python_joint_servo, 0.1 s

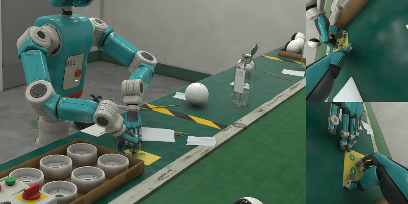R joints 51 35 -42 70 76 -62 -41, 430 -140 1, -1 4 -100, 59 81 3, 12, tips 11 15 72, 11 45 73, 4 29 49, -7 26 44, -14 26 40. L joints 72 16 -87 87 53 -58 21, 364 -45 2, -5 14 -99, -59 80 14, 19, tips 36 -69 49, 18 -94 64, 3 -102 67, -12 -95 64, -26 -82 56. Torso joints 272. Camera 1203 -1303 630, -49 81 -31, 84 54 7
right.servo_j([0.896, 0.607, -0.735, 1.222, 1.327, -1.077, -0.712])
right.gripper.move(0.012)
right.move_thumb(0.011, 0.015, 0.072)
right.move_index(0.011, 0.045, 0.073)
right.move_middle(0.004, 0.029, 0.049)
right.move_ring(-0.007, 0.026, 0.044)
right.move_little(-0.014, 0.026, 0.040)
left.servo_j([1.250, 0.284, -1.514, 1.525, 0.930, -1.016, 0.365])
left.gripper.move(0.019)
left.move_thumb(0.036, -0.069, 0.049)
left.move_index(0.018, -0.094, 0.064)
left.move_middle(0.003, -0.102, 0.067)
left.move_ring(-0.012, -0.095, 0.064)
left.move_little(-0.026, -0.082, 0.056)
torso.move(0.272)

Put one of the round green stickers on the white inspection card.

right.servo_j([0.896, 0.600, -0.736, 1.214, 1.326, -1.072, -0.716])
right.gripper.move(0.006)
right.move_thumb(0.011, 0.021, 0.072)
right.move_middle(0.004, 0.029, 0.048)
left.servo_j([1.251, 0.280, -1.516, 1.520, 0.935, -1.022, 0.362])
left.gripper.move(0.016)
left.move_middle(0.004, -0.095, 0.074)
left.move_ring(-0.012, -0.095, 0.065)
left.move_little(-0.026, -0.082, 0.055)
